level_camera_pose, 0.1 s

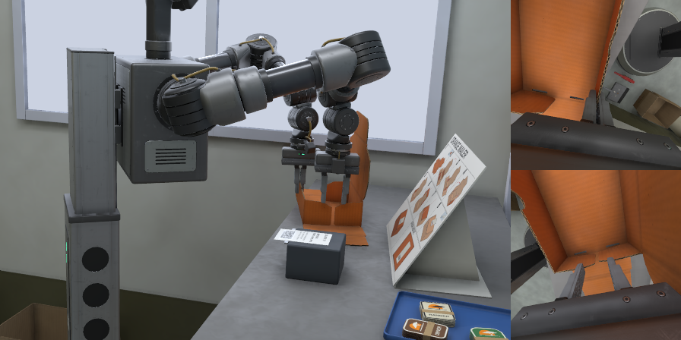R 223 422 1594, -2 100 0, 100 2 -3, 42. L 148 451 1795, 0 100 -7, -100 0 1, 3. Base. Camera 500, 1 22 98, 100 -4 0
R556606649498600500600502497042 L537613699500600493400500501003 B500500500

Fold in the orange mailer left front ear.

R556609642497600500600503496045 L538613692500600493400500504000
